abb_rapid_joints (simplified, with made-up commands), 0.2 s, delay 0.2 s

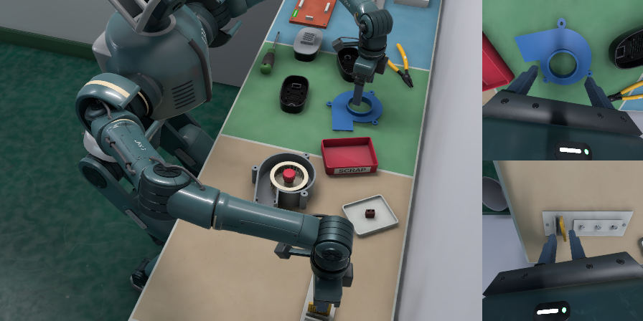R joints 110 36 -122 55 -66 84 -8, 593 -352 78, 0 -2 -100, -36 93 -2, 25. L joints 105 52 -101 97 -81 90 -138, 480 270 75, 0 0 -100, 3 100 0, 92. Torso joints 256. Base. Camera 685 -856 1062, -30 58 -76, 90 44 -2
T_ROB_R: MoveAbsJ [110.4,36.2,-122.4,55.5,-66.3,83.9,-7.5], v10, fine, tool0;
T_ROB_R: g_MoveTo 24.7;
T_ROB_L: MoveAbsJ [104.7,52.4,-100.6,96.9,-81.1,90.2,-138.0], v10, fine, tool0;
T_ROB_L: g_MoveTo 91.9;
Set_torso [255.9];
Set_base [0.0,0.0,0.0];

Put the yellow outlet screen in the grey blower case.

T_ROB_R: MoveAbsJ [109.0,37.1,-122.2,56.5,-66.1,82.1,-5.9], v80, fine, tool0;
Set_base [-0.1,0.0,0.0];
